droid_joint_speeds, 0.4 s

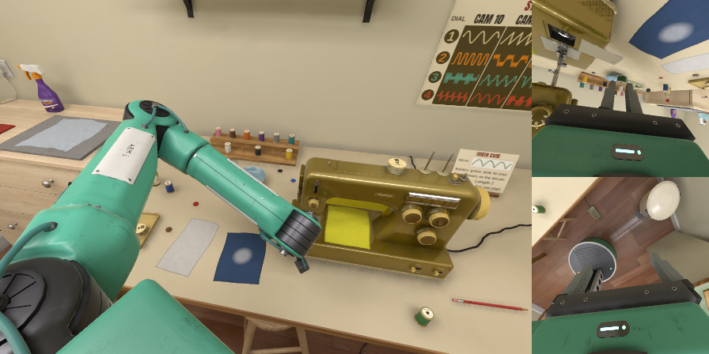R joints 140 83 -124 126 -76 100 -138, 403 -414 318, 0 0 -100, 0 -100 0, 110. L joints 89 46 -116 128 -142 107 137, 511 307 136, 48 59 -65, -78 63 -1, 19. Torso joints 610. Base. Head 36 39. Camera 123 50 662, 63 46 -63, 59 -81 0

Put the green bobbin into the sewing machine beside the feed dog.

[0.00, 0.00, 0.00, 0.01, 0.00, 0.00, 0.01, 0.00, 0.06, -0.69, -0.08, -0.30, 0.27, -0.02, 0.24, 0.87, 0.002, 0.000, 0.000, 0.000, 0.00, 0.00]
